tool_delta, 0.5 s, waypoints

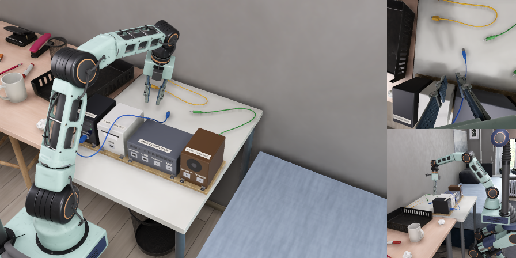R -111 927 1212, -17 98 12, 98 18 -5, 28. Base. Camera 1815, 2 66 75, 100 -4 0

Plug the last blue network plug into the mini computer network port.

R543576576504498491500
